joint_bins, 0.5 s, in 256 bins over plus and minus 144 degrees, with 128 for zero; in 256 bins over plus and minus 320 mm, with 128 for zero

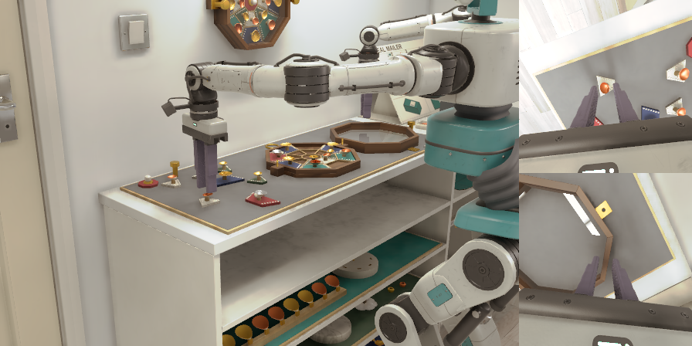R joints 103 35 -112 71 105 -79 -16, 569 -263 74, 0 0 -100, 75 -66 0, 27. L joints 95 76 -99 78 92 -86 83, 446 545 57, 0 0 -100, 99 -16 0, 32. Torso joints 258. Base. Camera -614 1419 550, 67 -67 -32, -71 -71 -1

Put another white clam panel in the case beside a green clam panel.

128 128 128 128 128 128 128 55 126 128 127 128 128 131 129 30 128 128 128 128
